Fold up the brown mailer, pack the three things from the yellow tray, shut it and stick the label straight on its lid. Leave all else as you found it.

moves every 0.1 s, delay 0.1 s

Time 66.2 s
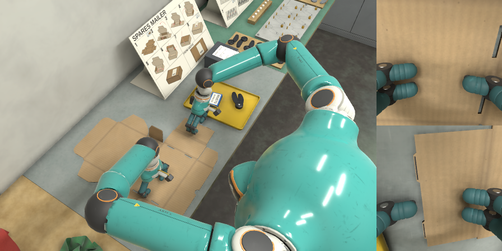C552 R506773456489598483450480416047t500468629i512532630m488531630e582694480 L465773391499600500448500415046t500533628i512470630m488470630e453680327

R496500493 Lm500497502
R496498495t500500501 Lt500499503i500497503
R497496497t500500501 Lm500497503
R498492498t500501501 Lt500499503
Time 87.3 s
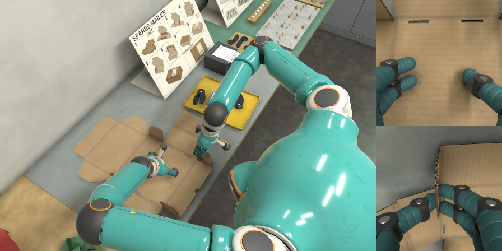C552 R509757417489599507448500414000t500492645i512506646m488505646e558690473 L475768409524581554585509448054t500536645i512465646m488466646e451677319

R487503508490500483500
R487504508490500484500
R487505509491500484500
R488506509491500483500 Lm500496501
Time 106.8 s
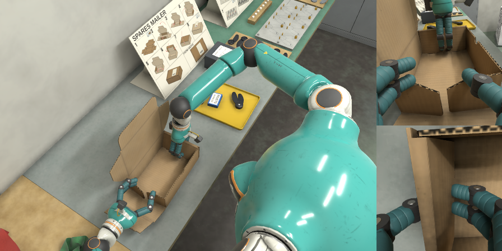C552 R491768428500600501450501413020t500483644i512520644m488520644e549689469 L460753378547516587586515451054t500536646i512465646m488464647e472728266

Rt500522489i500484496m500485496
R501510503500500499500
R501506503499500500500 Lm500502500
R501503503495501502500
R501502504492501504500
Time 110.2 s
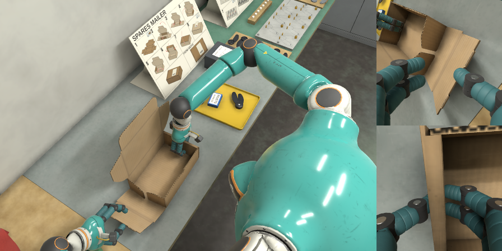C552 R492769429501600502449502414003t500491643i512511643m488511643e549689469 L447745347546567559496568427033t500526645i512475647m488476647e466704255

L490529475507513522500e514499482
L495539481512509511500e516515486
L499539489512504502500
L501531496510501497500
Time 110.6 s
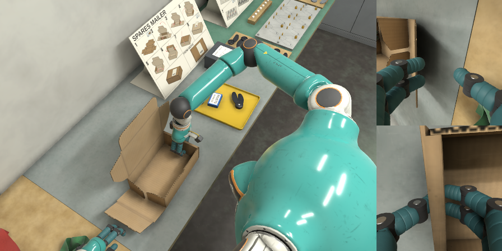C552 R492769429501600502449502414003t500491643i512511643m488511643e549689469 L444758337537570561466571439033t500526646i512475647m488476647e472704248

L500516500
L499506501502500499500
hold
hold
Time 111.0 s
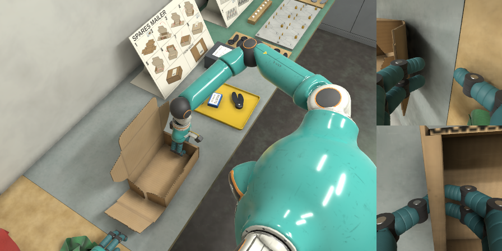C552 R492769429501600502449502414003t500491643i512511643m488511643e549689469 L444763337539564566467577445033t500526646i512475647m488476647e475711248

L499501500
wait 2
L498502500
hold
L498501501
hold
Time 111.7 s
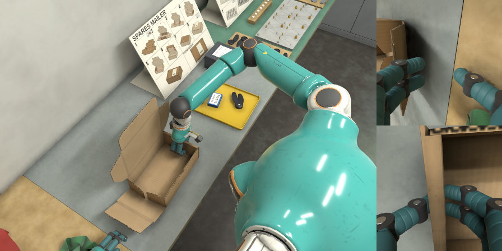C552 R492769429501600502449502414003t500491643i512511643m488511643e549689469 L444763336539564566467577445033t500526646i512475647m488476647e475711248

hold
L504501510501499499500t500504500i500496500m500496500
L508499520503498497500
L507493526506499496500
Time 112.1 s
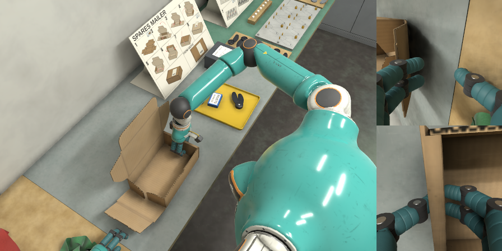C552 R492769429501600502449502414003t500491643i512511643m488511643e549689469 L445763339539563567468578445037t500528646i512473647m488474647e475712248

L504486529508500496500m500498500
L503484530509500495500
L504485529509500494500
L508486528510500494500e499512511
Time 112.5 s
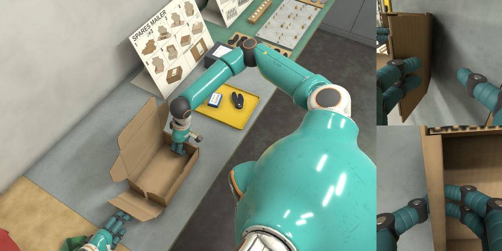C552 R491769429501600502449502414003t500491643i512511643m488511643e549689469 L448757351543552574474585455041t500530646i512472647m488472647e473717253

L512488528510499494500e501513510
L516492530510499494500e504517512
L517496533511500494500e505521516
L519503536511500494500
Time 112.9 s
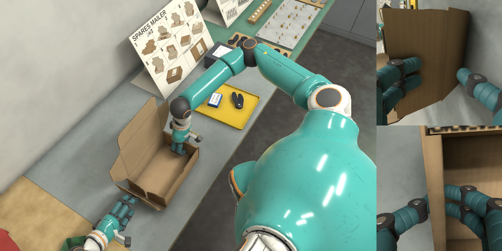C552 R491768429501600502449502414003t500491643i512511643m488511643e549689469 L454752364546536581482593468041t500530646i512472647m488471647e474723258

L519507536508500495500
L513505525498500501500
L505501512488500507500
L501500505484500509500
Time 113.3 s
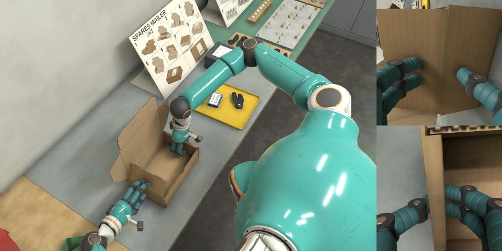C552 R491769429501600502449502414003t500491643i512511643m488511643e549689469 L461753376547532582484595472041t500530646i512471647m488471647e475731266

L502501505483500509500
L502502506482500510500
L503503507482500510500
L503504507482500510500m500501500
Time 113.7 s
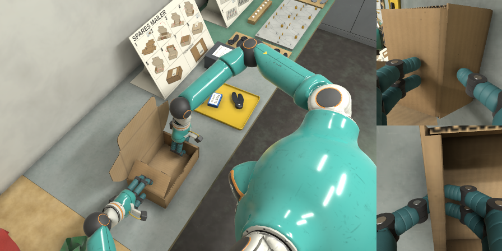C552 R491769429501600502449502414003t500491643i512511643m488511643e549689469 L462754378540558571471581449042t500530646i512471647m488471647e467720266

L502505506482501510500
L502506506482501509500
L502507506482500509500
L502508505482500510500
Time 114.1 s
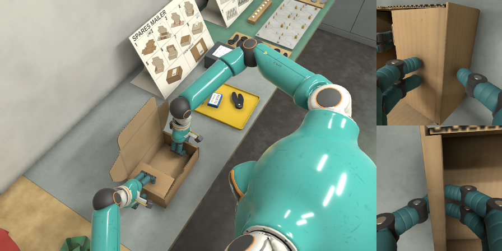C552 R491769429501600502449502414003t500491643i512511643m488511643e549689469 L463756380531579553461561431041t500530646i512471647m488471646e459711274

L502507505483500510500
L501507505482500510500
L501506504483500509500
L500504503490500506500
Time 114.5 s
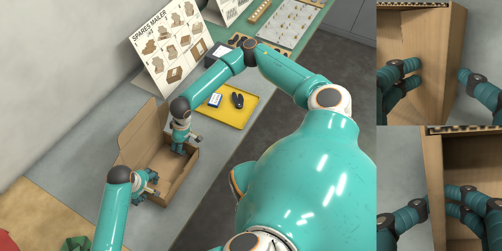C552 R491769429501600502449502414003t500491643i512511643m488511643e549689469 L463758381517594530454535418041t500530646i512471647m488471646e454706286

L499503501496500502500
L499502500
Li500501500
L499503501499501500500t500496500i500501500
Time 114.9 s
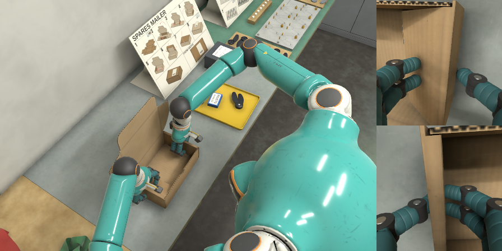C552 R491769429501600502449502414003t500491643i512511643m488511643e549689469 L463759381514596525453528416042t500530646i512471647m488471646e453705292

L499507501493501504500t500495500i500500501m500499500
L500511501486500507500t500495500i500499500
L500513502483500509500t500495500i500500499
L500514501483500509500t500495500i500501500
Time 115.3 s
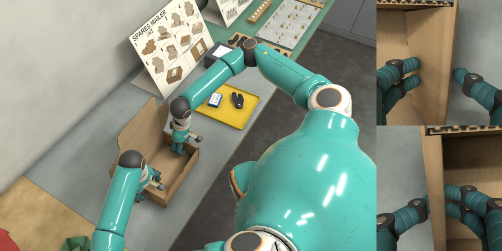C552 R491769429501600502449502414003t500491643i512511643m488511643e549689469 L463761381507599512451514414038t500525646i512470647m488470646e452704298

L499513499484500508500t500495500i500500501e500496532
L499513499486500508500t500495500i500499500e501496529
L498511499489500506500t500495500e503499522
L498508499493500504500t500495500
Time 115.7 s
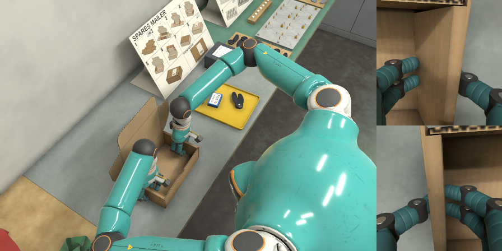C552 R491769429501600502449502414003t500491643i512511643m488511643e549689469 L463766380494599490451488414032t500519646i512469647m488470646e452703312

L497505498499500500500t500496499i500504500m500503500
L497503497505500497500t500496498i500505500m500505500
L497501497509500495500t500495497i500507499m500507499
L497500497510500494500t500495498i500508499m500508499
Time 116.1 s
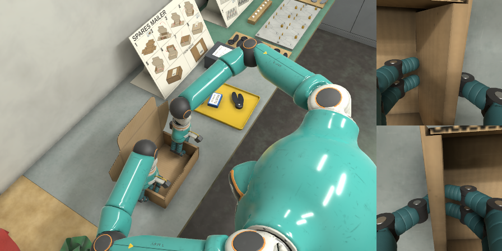C552 R491769429501600502449502414003t500491643i512511643m488511643e549689469 L462768379495599491451490413028t500514645i512469647m488470647e453703312

L496500496510500494500i500509498m500509498
L496499497510500494500t500495498m500509498
L496499497510500494500t500495498i500509498m500510498
L496499497511500494500t500494498i500510498
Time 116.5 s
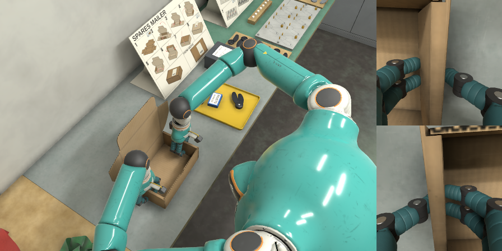C552 R491769429500600502449502414003t500491643i512511643m488511643e549689469 L462767378504600506451507413023t500512644i512472646m488472647e452705302

L497500497511500494500t500494498m500511497
L497500497510500494500t500494498i500511497m500512497
L497499498510500494500t500493498i500513497m500513497
L497499498509500495500m500514496
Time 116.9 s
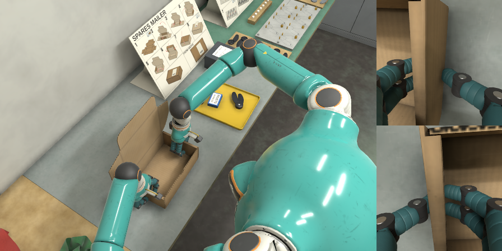C552 R491769429500600502449502414003t500491643i512511643m488511643e549689469 L462767378512597520452524416021t500510643i512472647m488472647e453707292

L498501499502500499500t500492497i500513496
L499502501493500504500t500492497i500514496m500514496
L499502502488500507500t500491496m500515495
L499503502487500507500t500489495i500515495m500516495
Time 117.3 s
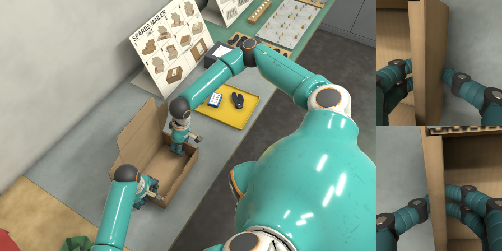C552 R491769429500600502449502414003t500491643i512511643m488512643e549689468 L462768378511598518452521415020t500511644i512473646m488474646e454707291

L499506502487500507500t500487495i500515496
L499509501487500507500t500486493i500515496
L499509500491500505500t500484493
L498510499494500503500t500482491
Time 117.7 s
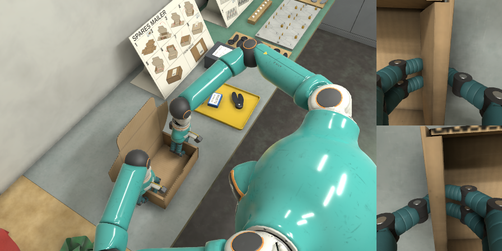C552 R491769429500600502449502414003t500491643i512511643m488512643e549689468 L462768379501600502450502413020t500513645i512476644m488476644e452705303

Lt500480490i500514497m500514497
hold
Lt500479489i500515497m500515497
Lt500478488i500516497m500516497
hold
L498508499499499500500t500477487i500517496m500517496
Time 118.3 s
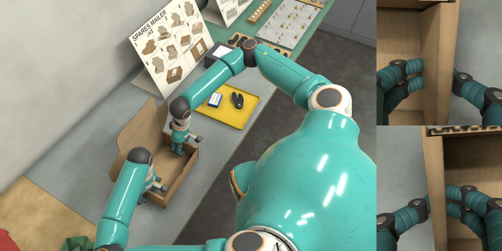C552 R491769429500600502449502414003t500491642i512511643m488512643e549689468 L462768379499600500450500413019t500513645i512476644m488476644e452705305

L498505499500499499500
L498503499504500497500
L497501498507500495500
R502510500500500499500 L497500498509500495500
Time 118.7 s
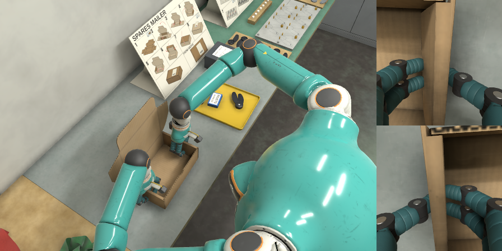C552 R491769429500600502449502414003t500491642i512511643m488512643e549689468 L462768378503600505451506413018t500512644i512477645m488477645e452705303

L497499498510500495500
L497499498510500494500
L498499499510500494500t500481490i500515496m500515496
L499500500508500495500
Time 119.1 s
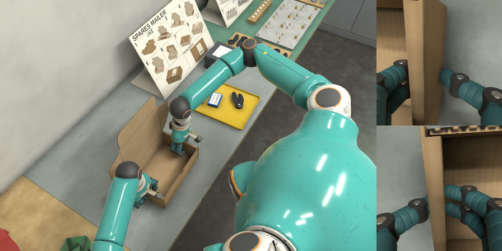C552 R491769429500600502449502414003t500491643i512511643m488512643e549689469 L461767377511598519452522415010t500507642i512480644m488481644e453707293

R502511500 L499501500505500497500
L501504503494500503500t500482491i500513495m500513495
L502506505483500509500
L502506506482500510500
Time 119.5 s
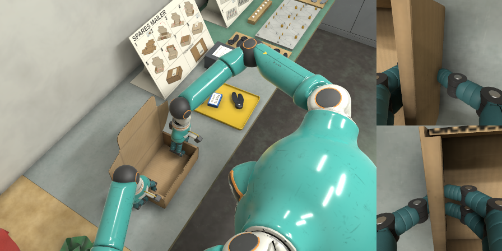C552 R491769429500600502449502414003t500491643i512511643m488512643e549689469 L461768377510598517452520415004t500505642i512484644m488484644e454707291

L502506505486500508500
L502506504491500505500
L502506503495500502500
hold
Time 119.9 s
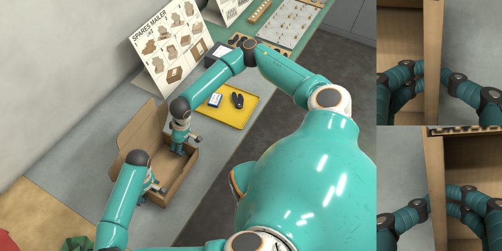C552 R491769429500600502449502414003t500491643i512511643m488512643e549689468 L461768377499600499451499413003t500506643i512485643m488486643e453705304

hold
hold
R502507501t500514493i500491497m500491497 L501505503t500486493i500508498m500508498
R502503501t500505498i500497499m500497499 L501504503t500495498i500503499m500503499
R502502500t500499500i500501500m500501500 L501503502t500501500i500499500m500499500
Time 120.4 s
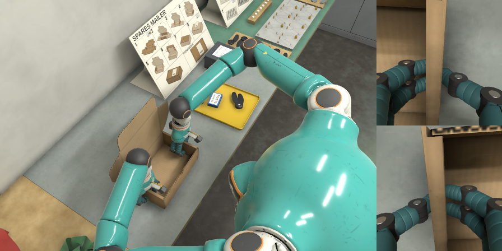C552 R491768429500600502449502414004t500491643i512512643m488512643e549689469 L461768377500600499451499413004t500507643i512485643m488486643e453705305

R501502500t500498500i500502500m500502500 L501502502t500502500i500498500m500498500
R501501500t500497500i500503500m500503500 L501501502t500502499i500496500m500496500
Rt500496500i500504500m500504500 L501500501t500503499i500495500m500495500
R501499500t500488502i500509502m500509502 L500500500t500515501i500491502m500491502
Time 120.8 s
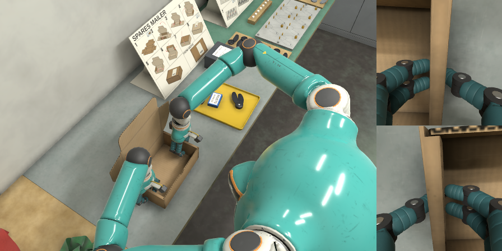C552 R491768429501600502449502414010t500487643i512515644m488515643e549689469 L462768378500600499451499413011t500510643i512483643m488483643e452705305

R501496500t500488502 L500496500t500516502i500493503
R500483500i500506502m500506502 L500482500t500511502i500497502m500497502e496487501
R500468501 L500468499i500499501m500499501
R502461503501500499500i500502501m500502501 L498462496498500501500i500500501m500500501
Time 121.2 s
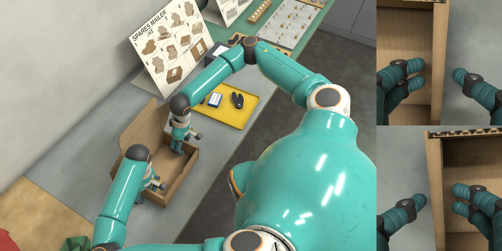C552 R491763429501600502449502414030t500476645i512523646m488523646e549687469 L461762378499600499451499413032t500525645i512476646m488476645e452703305

R504465505503499498500 L497465494496501502500
R505477507505499497500 L495476491495500502500
R505489508505499496500t500499500i500501500 L494488490494500503500
R504497505 L496496493
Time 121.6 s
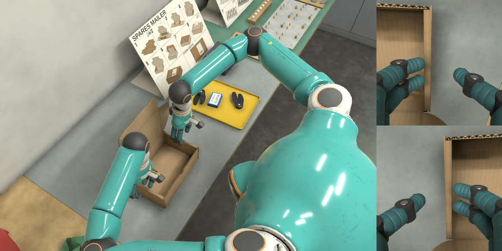C552 R493749431504600507450508414032t500475645i512524646m488524646e550678470 L460749375496600494451493413033t500525645i512475647m488475646e450694305

R501500502502500499500
hold
R500501500
hold
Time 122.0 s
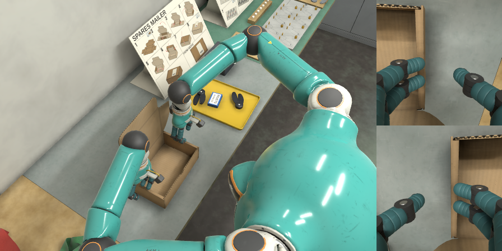C552 R494749432505599510451511414033t500474645i512525646m488524646e550677470 L459748374495599491451490414033t500525645i512475647m488476646e449693305

hold
L501502500
R501502500
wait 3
R500503502 L500503500
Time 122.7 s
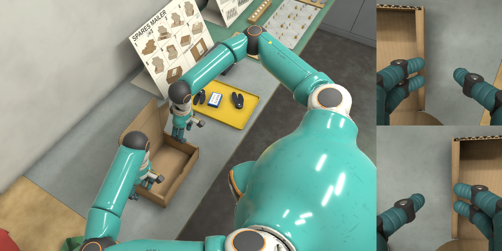C552 R494749432505599510451511414033t500474645i512525646m488524646e550677470 L459749374495599491451490414033t500525645i512475647m488476646e450693305

R501505503 L500506500
R501507503 L500508500
R500508501499500500500 L500508500
R500509500 L500509499
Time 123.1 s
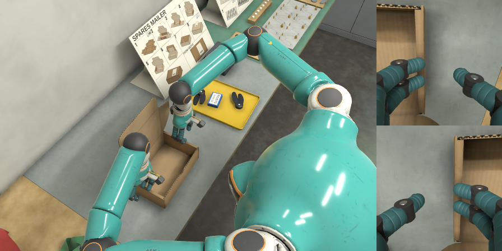C552 R494751433505599509451510414033t500474645i512524646m488524646e551678470 L459750374495600491451490414032t500525645i512476646m488476646e450694305

R500511501m500502501e498502499 L499511499499500500500m500499501
R501513501i500503502 L499513499i500497501m500498501
R501514502m500504503 L499515498i500496502m500497502
R502516503i500506503m500506503 L498516497i500495503m500495503
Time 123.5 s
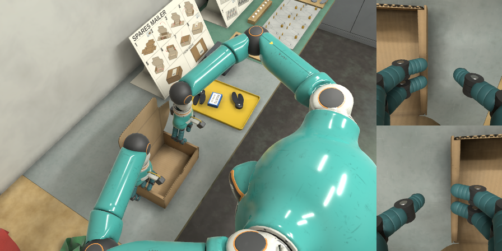C552 R494751432503600508451508413030t500474645i512521644m488521644e551678470 L460751375495600493450491414029t500525645i512479644m488479644e450695305

R502517503i500507504m500508504 L498517497i500493504m500494504
R502518504i500509504m500509504 L498518496m500492504
R502519504i500510505m500511505 L497518496i500491505m500491505
R497502502500500500500i500512505m500513505 L497502502500500500500i500490505m500490505
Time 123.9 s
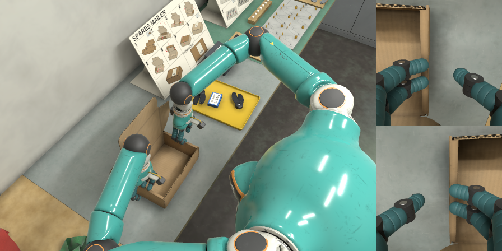C552 R494752432503600507451507413028t500474645i512519643m488519644e551678470 L460752375495600494450493413028t500525645i512480644m488480644e450695305

Ri500514506m500514505 Li500489505m500489505
Ri500513505m500514505 L498503502499500501500i500488504m500489504
Ri500512504m500513504 Lm500489503
Ri500513504m500499500 Li500489503m500498500
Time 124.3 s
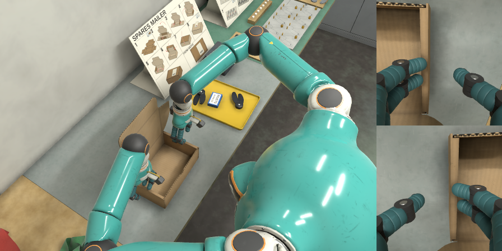C552 R493751432502600506451506413036t500474645i512523646m488532649e551679471 L460751375496600495450493413034t500525645i512477646m488471649e450695305

R500500501t500495500i500518503m500498497 L499500499i500488503m500505498
R503485502500500500500t500487500i500529501m500506497 L499485496501500500500m500506498
R509470504497500501500t500487500i500519498 L500469489503500498500i500496500
R522466508494501503500i500503497 L502465476506500496500i500506498
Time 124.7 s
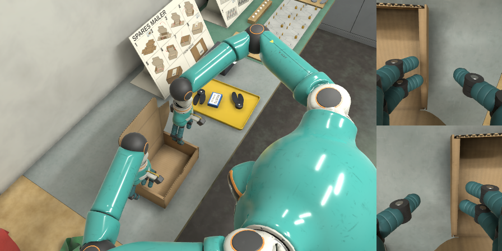C552 R494746433502600505451506413056t500466645i512543649m488534647e552677471 L459747374496600496450495413038t500525645i512467649m488474647e449694304

R531475511491501504500i500494499 L504475467508500495500i500507498
R528484510491500504500i500494499 L504483470508500495500i500506498
R520490508493500503500i500496500 L502489478505500496500i500503499
R510496504 L500496489502500497500
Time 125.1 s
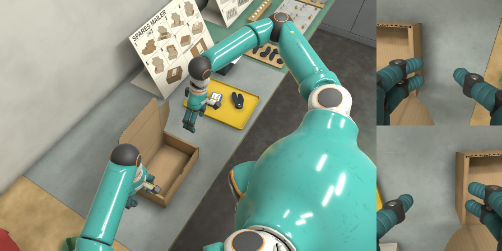C552 R505736437496600494451493413062t500460645i512541647m488539647e569671478 L461736362503600507450507413034t500526645i512474647m488475647e450688287

L500500497
hold
hold
R513514515501504499500t500503500i500496500m500496500e516500503
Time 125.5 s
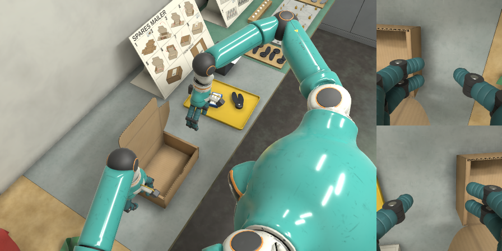C552 R507735437495600492450491414062t500460645i512539647m488539647e573671479 L461735361504600508450509414034t500526645i512475646m488475647e451687282

R527526529501508499500t500507500i500495500m500495500e531502505
R535525537501511498500t500503500i500497500m500497500
R537519539501511498500t500507499i500494499m500494499
R537512540502511498500t500499500i500499500m500499500
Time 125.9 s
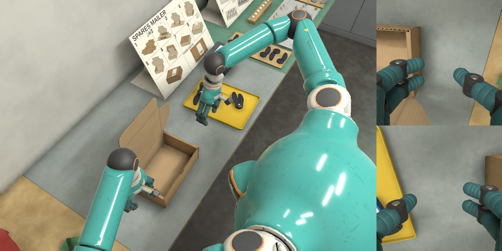C552 R518744450496600494440493420053t500465645i512535647m488535647e585671481 L461735361505600508450509414034t500526645i512475646m488475647e451687282

R538510539502511498500i500501500m500501500
R538510539502512498500
R538510540502512498500i500501500
R538510541502512498500
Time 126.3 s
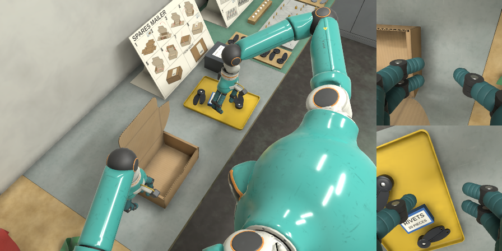C552 R534748467498600497427497432054t500464645i512535647m488535646e604668480 L461735361505600508450509414034t500526645i512475646m488475647e451687282

R537509539502511498500
R530508532502509498500
R521506522502506499500
R511503512501504499500
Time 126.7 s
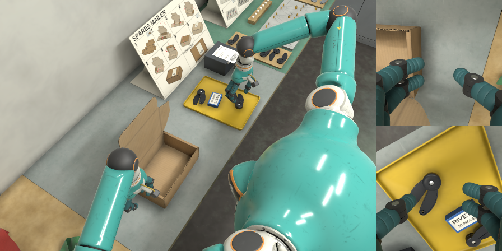C552 R549751482500600500418500443054t500464645i512535647m488535646e616665477 L461735361504600508450509414034t500526645i512475646m488475647e451687282

hold
hold
hold
hold
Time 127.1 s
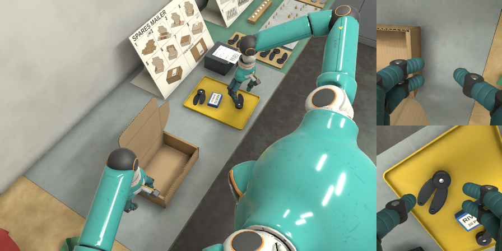C552 R550752484501600501416501445054t500464645i512535647m488535646e618664476 L461735361505600508450509414034t500526645i512475646m488475647e451687282

hold
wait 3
R500514499
R501527499
R501533499e490511505
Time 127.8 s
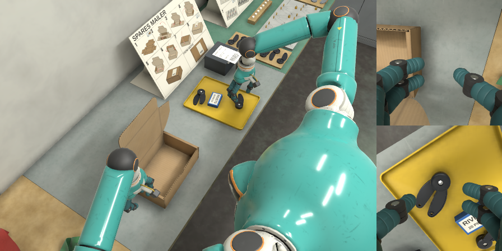C552 R550756484501600501416501445054t500464645i512535647m488535646e617665477 L461735361505600508450509414034t500526645i512475646m488475647e451687282

R501531499500499501500e491509504
R500525500
R501518500500500500500
R501510500
